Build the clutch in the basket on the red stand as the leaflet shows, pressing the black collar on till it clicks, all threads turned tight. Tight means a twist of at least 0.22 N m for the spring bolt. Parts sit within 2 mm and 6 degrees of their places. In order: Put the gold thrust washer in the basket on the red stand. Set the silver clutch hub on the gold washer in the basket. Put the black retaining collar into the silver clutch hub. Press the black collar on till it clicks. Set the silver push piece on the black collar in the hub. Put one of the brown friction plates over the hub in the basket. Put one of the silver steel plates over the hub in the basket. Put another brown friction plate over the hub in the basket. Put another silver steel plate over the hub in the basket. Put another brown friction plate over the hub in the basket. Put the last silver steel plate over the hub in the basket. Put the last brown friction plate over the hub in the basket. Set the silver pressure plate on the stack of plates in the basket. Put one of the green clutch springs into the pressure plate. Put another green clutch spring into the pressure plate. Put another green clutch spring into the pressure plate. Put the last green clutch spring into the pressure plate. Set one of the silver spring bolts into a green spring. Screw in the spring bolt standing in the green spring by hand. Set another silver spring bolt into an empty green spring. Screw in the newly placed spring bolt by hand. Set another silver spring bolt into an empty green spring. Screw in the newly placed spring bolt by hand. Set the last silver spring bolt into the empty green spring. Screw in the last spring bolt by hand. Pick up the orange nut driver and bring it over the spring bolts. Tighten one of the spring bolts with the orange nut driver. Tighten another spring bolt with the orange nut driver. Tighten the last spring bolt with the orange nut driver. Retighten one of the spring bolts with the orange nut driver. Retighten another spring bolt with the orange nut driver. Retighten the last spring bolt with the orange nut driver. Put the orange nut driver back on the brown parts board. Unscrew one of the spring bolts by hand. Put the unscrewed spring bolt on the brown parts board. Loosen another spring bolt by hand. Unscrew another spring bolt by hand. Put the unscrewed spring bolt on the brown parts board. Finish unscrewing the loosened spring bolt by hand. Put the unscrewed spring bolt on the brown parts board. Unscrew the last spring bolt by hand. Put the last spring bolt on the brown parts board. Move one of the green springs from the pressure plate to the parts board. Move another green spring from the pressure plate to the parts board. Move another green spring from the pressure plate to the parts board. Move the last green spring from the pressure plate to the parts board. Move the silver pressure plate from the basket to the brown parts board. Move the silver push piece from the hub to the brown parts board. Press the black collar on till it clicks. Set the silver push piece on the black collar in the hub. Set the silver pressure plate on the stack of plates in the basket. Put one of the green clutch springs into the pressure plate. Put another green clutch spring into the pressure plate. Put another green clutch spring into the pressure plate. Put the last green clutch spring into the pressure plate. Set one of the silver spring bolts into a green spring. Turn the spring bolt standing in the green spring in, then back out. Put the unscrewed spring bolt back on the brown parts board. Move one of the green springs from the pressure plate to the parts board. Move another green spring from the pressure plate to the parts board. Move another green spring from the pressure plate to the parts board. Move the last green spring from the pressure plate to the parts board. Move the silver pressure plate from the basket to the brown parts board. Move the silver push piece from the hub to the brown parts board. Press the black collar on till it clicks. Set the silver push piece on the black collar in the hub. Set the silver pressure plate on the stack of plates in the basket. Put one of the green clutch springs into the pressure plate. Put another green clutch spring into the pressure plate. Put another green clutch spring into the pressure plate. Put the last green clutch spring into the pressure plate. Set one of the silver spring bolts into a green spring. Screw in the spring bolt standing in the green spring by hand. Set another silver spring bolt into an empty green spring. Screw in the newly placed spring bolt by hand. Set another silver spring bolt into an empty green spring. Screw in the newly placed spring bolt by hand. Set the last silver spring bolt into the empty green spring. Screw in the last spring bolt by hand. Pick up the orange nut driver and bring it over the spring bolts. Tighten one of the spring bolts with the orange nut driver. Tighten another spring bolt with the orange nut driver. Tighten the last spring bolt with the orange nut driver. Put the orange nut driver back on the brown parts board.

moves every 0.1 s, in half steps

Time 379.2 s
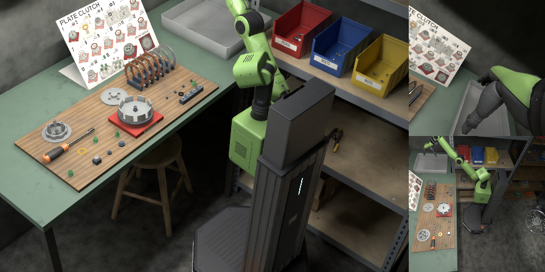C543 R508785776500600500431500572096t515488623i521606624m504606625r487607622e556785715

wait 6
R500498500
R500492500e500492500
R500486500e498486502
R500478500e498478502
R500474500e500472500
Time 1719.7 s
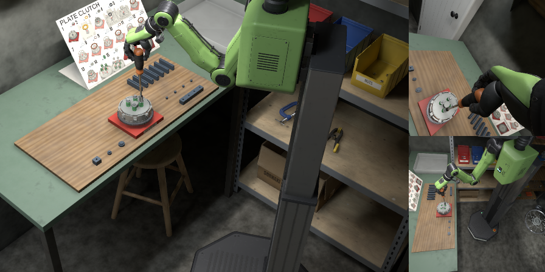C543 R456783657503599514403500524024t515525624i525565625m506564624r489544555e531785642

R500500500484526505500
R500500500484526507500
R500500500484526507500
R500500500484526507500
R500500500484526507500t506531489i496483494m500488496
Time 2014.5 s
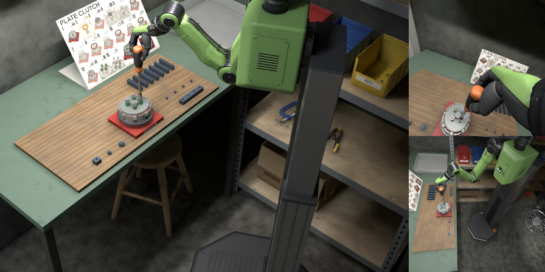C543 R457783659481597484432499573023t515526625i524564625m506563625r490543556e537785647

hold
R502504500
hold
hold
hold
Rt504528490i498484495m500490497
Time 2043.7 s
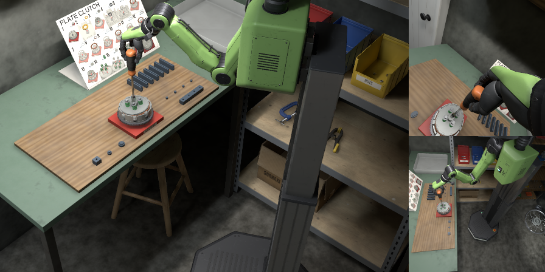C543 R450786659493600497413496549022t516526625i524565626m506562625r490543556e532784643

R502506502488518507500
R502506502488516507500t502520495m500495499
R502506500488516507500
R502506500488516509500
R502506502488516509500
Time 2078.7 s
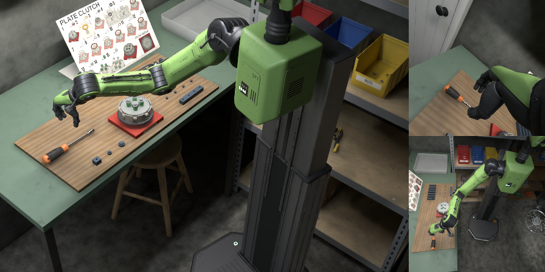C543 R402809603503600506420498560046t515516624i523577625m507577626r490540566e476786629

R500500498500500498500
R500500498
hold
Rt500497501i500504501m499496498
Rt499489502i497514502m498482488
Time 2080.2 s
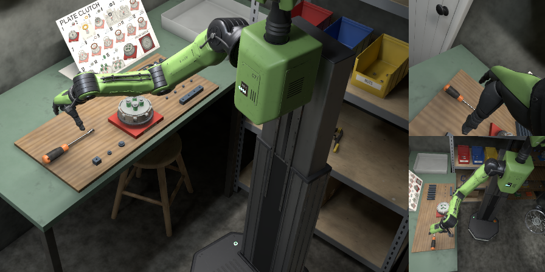C543 R402809603504600506420499560072t515488623i515606623m506544574r490540566e476785628

R500462500e500464500
R502450500e498454500
R502444500e498452500
R500446500e498452500
R500454500e500454500
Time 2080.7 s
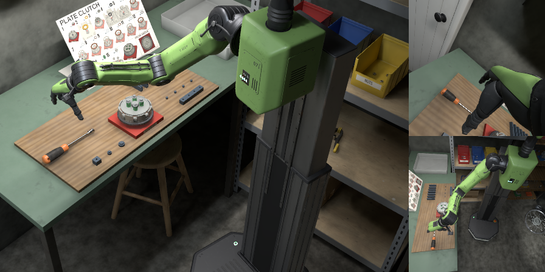C543 R402797602503600507420499560072t515488623i515606623m506544574r490540566e476774628

R500466500e504458502
R502482500e504472502
hold
hold
hold
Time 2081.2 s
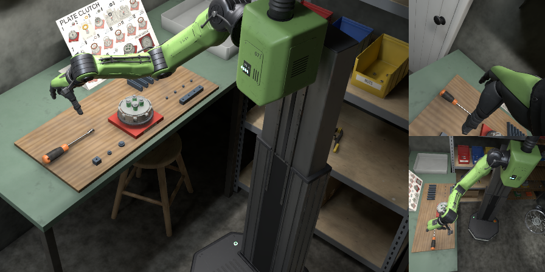C543 R402792603504600506420499560072t515488623i515606623m506544574r490540566e476768628

hold
hold
hold
R500498500 B500500498
B501500492
B502500481
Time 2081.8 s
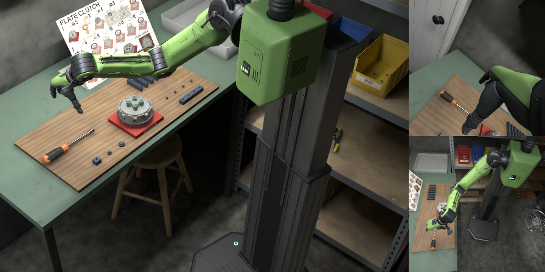C543 R402792604504600506420499561072t515488623i515606623m506544574r490540566e477768629

B503500469
R500500502 B504500458
B505500449
B506500439
R500500502 B507500432
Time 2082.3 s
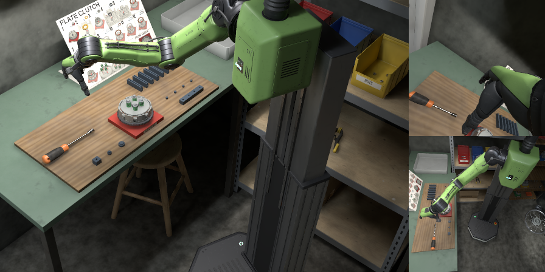C543 R407792632505600506432499574072t515488623i515606623m506544574r490540566e484768641

B508500426
R502500502500500500500 B509499421
B509499417
B509499416
B508499417
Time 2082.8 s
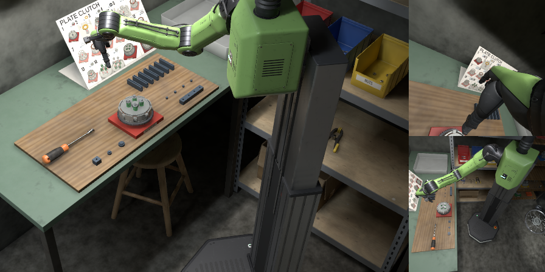C543 R425792673506600505456499590072t515488623i515606623m506544574r490540566e501768660

B508499418
B508499422
B508499426
B507499434
B506500441
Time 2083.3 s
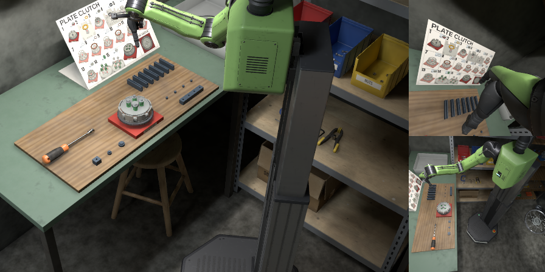C543 R451792705507600503481499598072t515488623i515606623m506544574r490540566e522768673

R500498498 B505500451
B504500460
B503500471
B502500483
R498500498
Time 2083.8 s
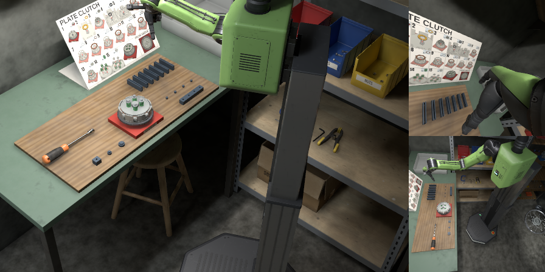C543 R465792717507600502492499600072t515488623i515606623m506544574r490540566e533768677

hold
hold
R500498500
hold
hold
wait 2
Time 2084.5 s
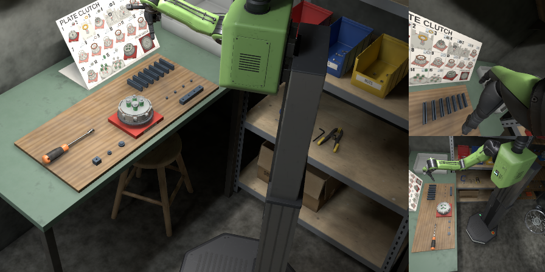C543 R464792716507600502492499600072t515488623i515606623m506544574r490540566e532768677

hold
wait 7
R497504490500496500500t500507501i500485502
R493510480498488500500t500512502i500481497
R488520465498480498500t500513501i500483494
R485528451496472498500t500511497i501486483
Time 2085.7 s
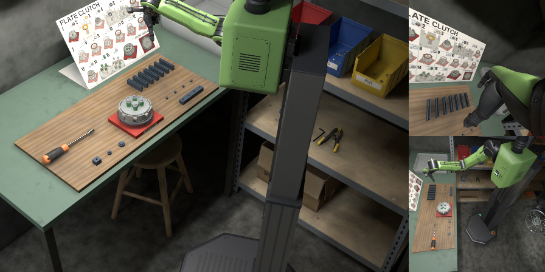C543 R463794713508600501484500599051t515499625i515586621m506544574r490540566e533770676

R481534439496466498500t500510492i501489487
R480538433494464498500t500512484i501490491
R480540431494464498500t501510485i502490498
R480538429494462500500t501511490i502488500
R480538429494462500500t501511496i500495500
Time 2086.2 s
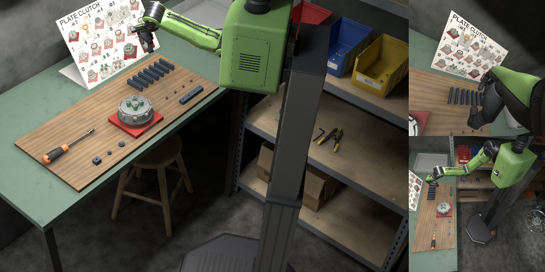C543 R458803696509600500454504589024t516516608i517568608m506544574r490540566e536777666

R482538427494462500500t501510499i500495500
R482538425496462500500t501509500
R484538425496462500500t501507500
R484540423496464500500t500498499
R486540421496462500500t500499498i501496498m500500499r500500499
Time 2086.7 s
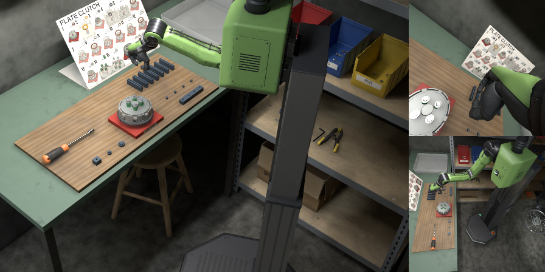C543 R454813678510600499428508569010t517529607i518564608m506544574r490540566e538784653

R486538421496462500500t500501500i500499500m500500501r500500501
R485538419496464500500m500500501
R486538421496466500500t500501500m500500501r500500501
R488534429498468500500t500502500
R493526444500476500500
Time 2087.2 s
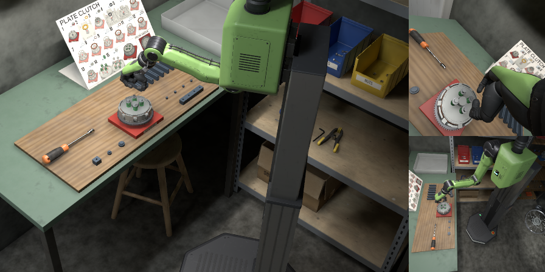C543 R451823658510599500410509542009t517529606i518563608m506543574r490540566e539789638

R496516462500484502500
hold
R498502492500498500500
hold
R500500498
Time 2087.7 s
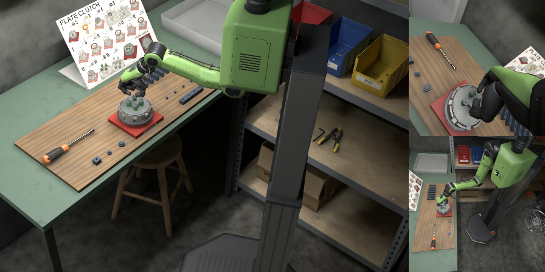C543 R450825653510600501407509535007t517531607i518563608m506543574r490540566e539789634

hold
hold
R500500500
R500500500500500500500
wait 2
R500508498500500504500
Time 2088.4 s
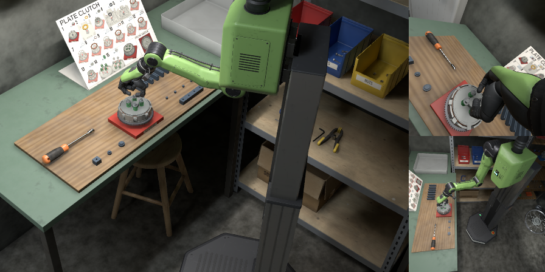C543 R450825653509600501407509535007t517531607i518563608m506543574r490540566e540790634

R502518496501500510500
R506526494501500512500
R508528494501500514500
R506526494499502510500
R504522496
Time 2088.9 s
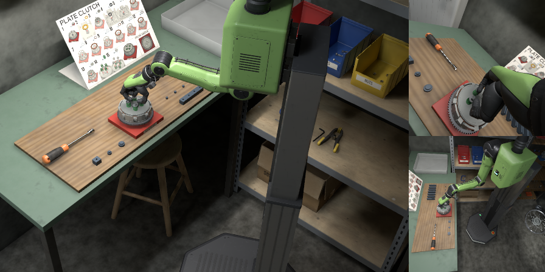C543 R451831652500600500407500536007t517531607i518563608m506543574r490540566e546790632

R500516498
R500514500
hold
hold
hold
hold
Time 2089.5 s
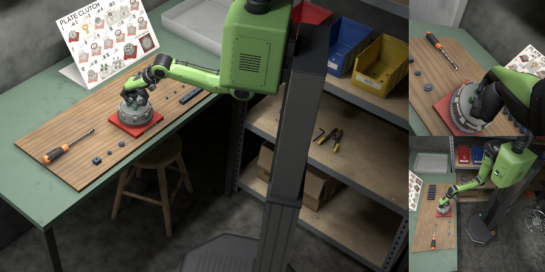C543 R451833652500600500407500536007t517531607i518563608m506543574r490540566e547790631

Rt500504500i500496500
Ri500495500
Rt500504500i501495500
R500502500i501494500
Rt500499500i501494500
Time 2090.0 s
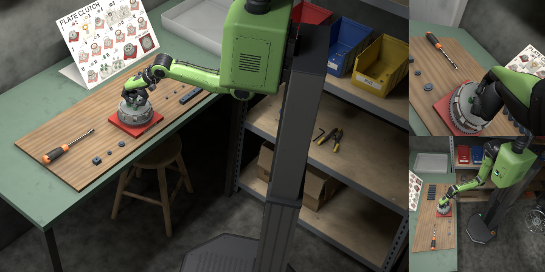C543 R451833652500600500407500536000t517535607i519557608m506543574r490540566e547790631

Rt500497500i500495500
R498500500t500498499i500499499
R500500500t500502499i500498498m500500499r500500499
Rt501504498i501497497m500500497r500500497
Rt501504499i501496498
Rt501505498i501495497m500500497r500500497
